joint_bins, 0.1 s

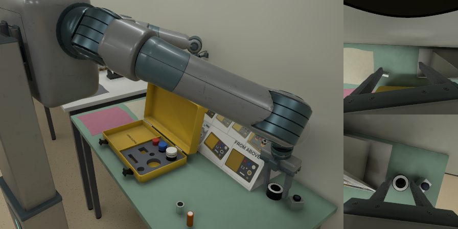R joints 52 65 -86 84 -109 51 -149, 550 -542 35, 13 -1 -99, -11 -99 0, 67. L joints 78 8 -95 58 83 -78 52, 723 29 176, 0 0 -100, 0 -100 0, 128. Torso joints 911. Base. Camera -258 -808 743, 62 63 -47, 71 -70 1

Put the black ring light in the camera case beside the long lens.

128 128 128 128 127 129 129 54 128 128 128 128 128 128 128 255 128 128 128 128
